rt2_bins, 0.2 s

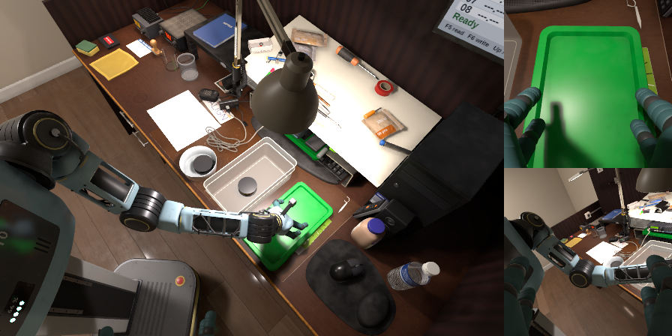R 382 -63 473, -28 94 -19, 91 20 -38, 112, tips 19 -66 131, 19 66 131, -19 66 131, -19 -66 131. L 609 272 52, 44 45 -78, 71 -70 0, 93, tips 19 55 131, 19 -54 131, -19 -54 131, -19 54 131. Camera 507 -47 900, -4 51 -86, 100 6 -1

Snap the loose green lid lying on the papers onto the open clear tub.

0 128 128 128 128 128 128 0 128 128 128 128 128 128 128 128 128 128 128 128 130 131 119 128 128 128 43 128 128 128 128 128 128 128 128 128 128 128 128
